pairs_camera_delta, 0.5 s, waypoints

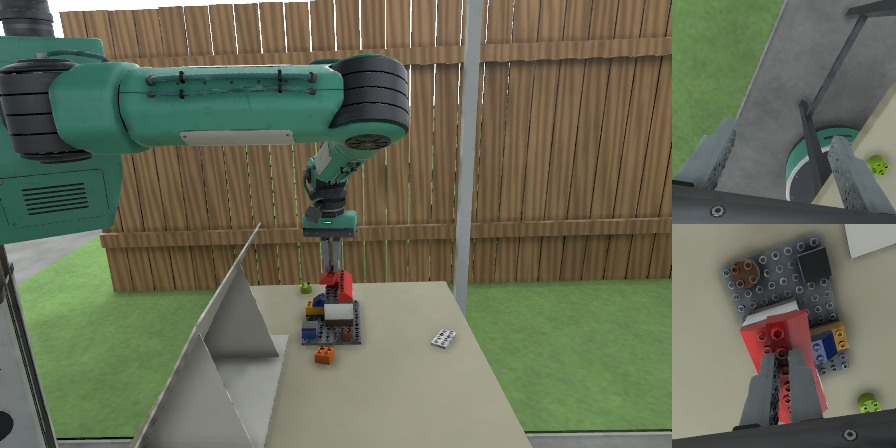R -9 92 985, 4 95 29, -99 -1 17, 9. L -9 -89 1367, 3 96 28, 23 27 -93, 73. Base. Camera 521, -4 -96 -29

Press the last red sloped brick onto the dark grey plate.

R: position x=-5 y=+11 z=+15 rotation rx=-0.3 ry=-7.6 rz=-2.5 grip=-8 | L: position x=+0 y=+0 z=+0
